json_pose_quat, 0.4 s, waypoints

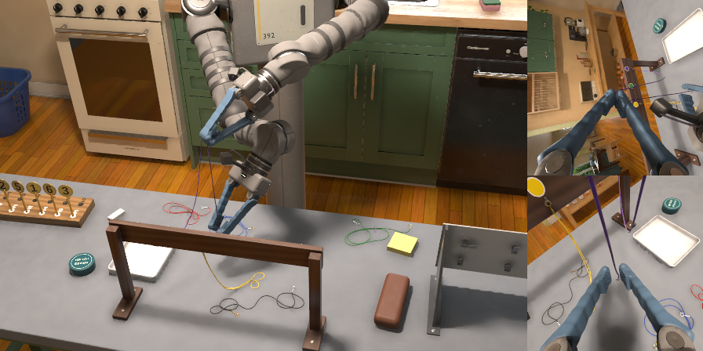R 730 -300 943, 34 -63 -69, -88 -47 0, 16. L 704 -298 1185, 40 -82 -41, -10 40 -91, 0. Camera 1907 -356 1965, -79 12 -60, 18 98 -5
{"right": {"position": [0.730, -0.300, 0.943], "rotation": [0.200, 0.789, -0.473, 0.337], "gripper": 0.016}, "left": {"position": [0.704, -0.298, 1.185], "rotation": [0.147, -0.153, 0.825, -0.524], "gripper": 0.000}}

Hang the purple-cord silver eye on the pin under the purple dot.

{"right": {"position": [0.727, -0.303, 0.945], "rotation": [0.202, 0.792, -0.469, 0.336]}, "left": {"position": [0.704, -0.298, 1.186]}}
